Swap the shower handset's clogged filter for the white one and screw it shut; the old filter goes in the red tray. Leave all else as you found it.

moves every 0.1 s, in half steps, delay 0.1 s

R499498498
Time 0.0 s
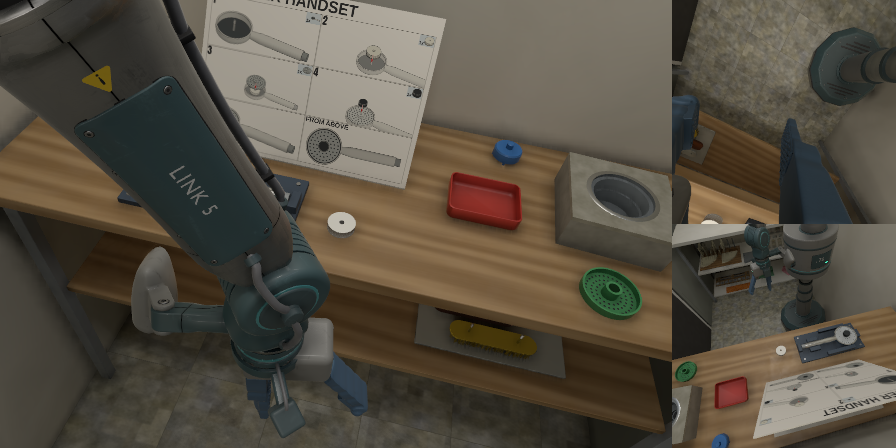C547 R494643306500600500400500499090e454495285

B502497500
B508489500
B516479500
R501500502 B523469500
B529460500
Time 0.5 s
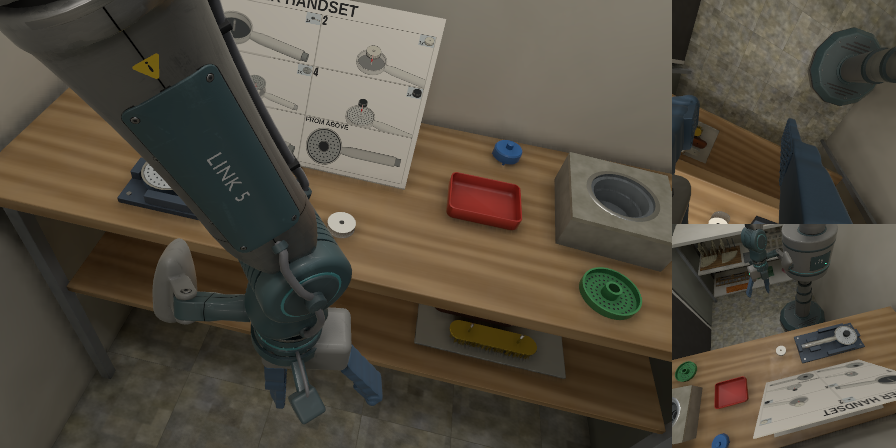C547 R500643311500600500400500499090e459495289

B534453500
B537450500
B538449500
B537450500
B534453500
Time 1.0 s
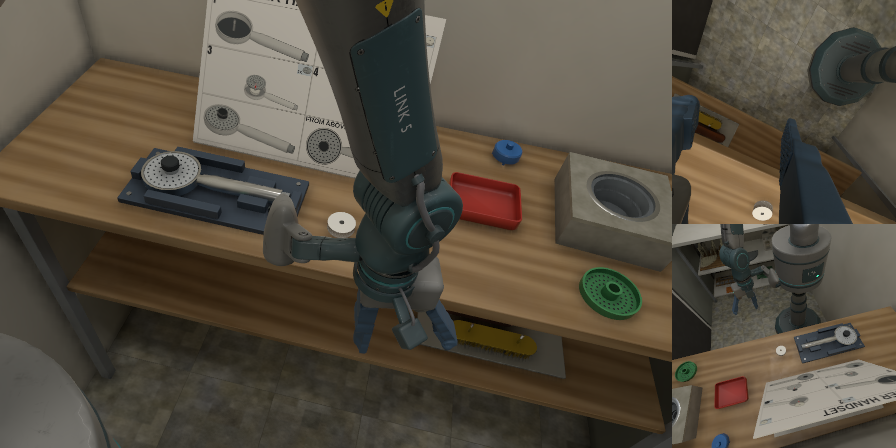C547 R525644330500600500400500499090e483495307

B530459500
B524467500
B517477500
B509488500
hold
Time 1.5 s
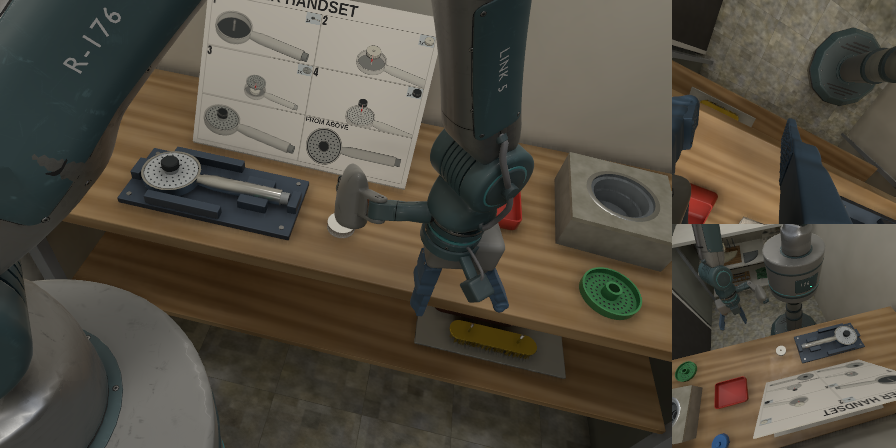C547 R543644343500600500400500499090e502495321

hold
hold
hold
hold
hold
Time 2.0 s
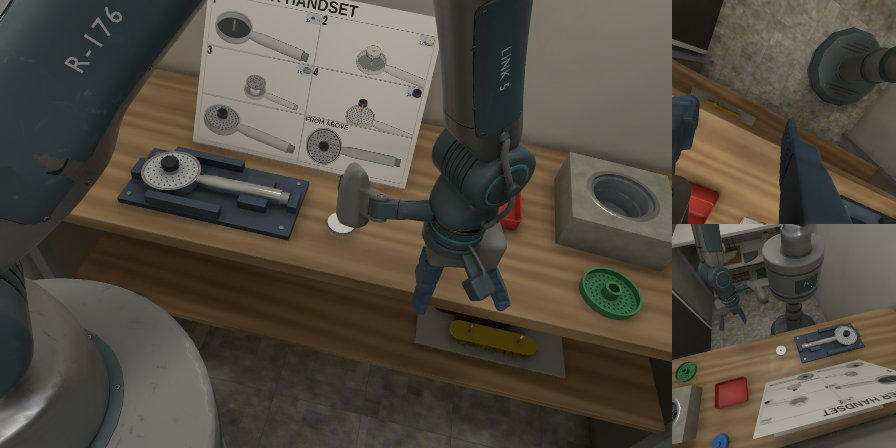C547 R543643343500600500400500499090e503495322

R494496501500502500460
R477496513500514500460
R458494528500528500460
R435492545500542500464
R418490557500554500500
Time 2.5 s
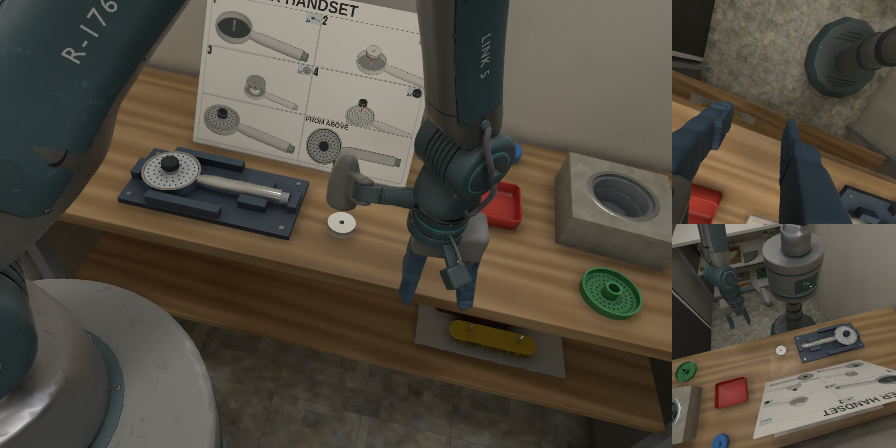C547 R537643347500600500401500514050e501494324

R411492561500558500500
R411492561502560499500
R413492560502560499500
R414492562503560501500
R414492562503560501500
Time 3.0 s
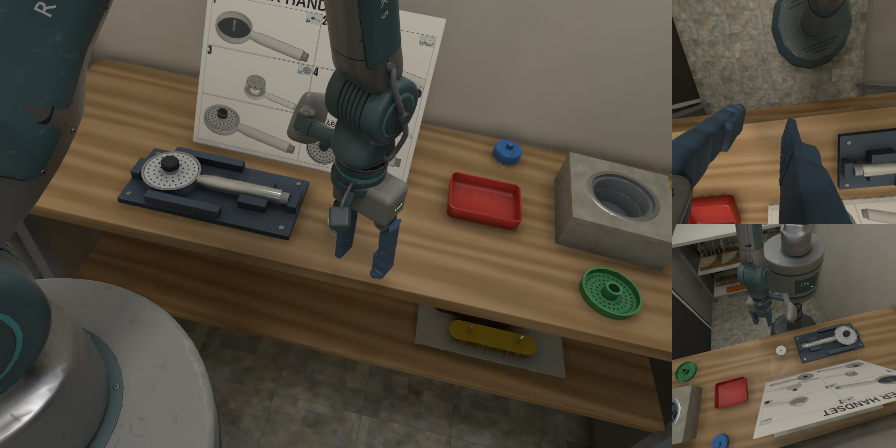C547 R514641364501600499422501563048e488490335

R414492562501560502500
R413492560501560502500
R415494559502560499500
R415494559502560499500
R415496559503560501500
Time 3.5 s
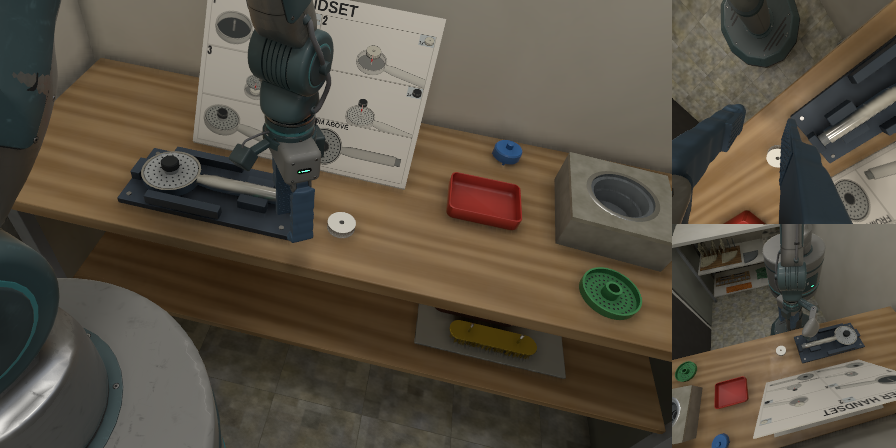C547 R492640381501600499468501595048e473489345

R417496558503560501500
R417498558501560502500
R416498556501560502500
R416500556502560499500
R416500552502560499500
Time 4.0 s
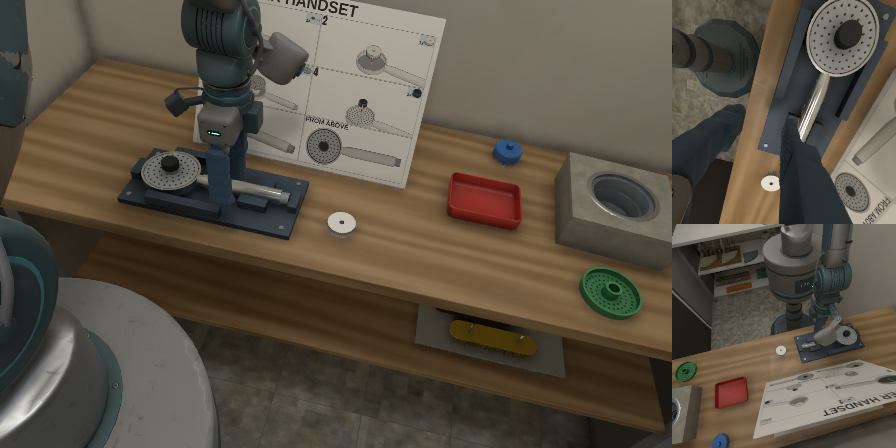C547 R470640397500600499524501597048e459491353

R416500552501560502500
R418500551501560502500
R423502548500556500500
R438500537502544499500
R456498524503530501500
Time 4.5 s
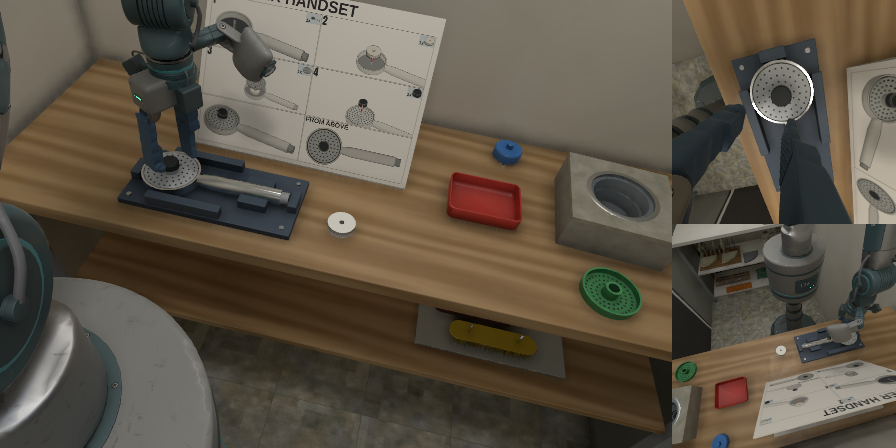C547 R448641410501600499570500571048e446495360

R478498510501514502500
hold
hold
hold
hold
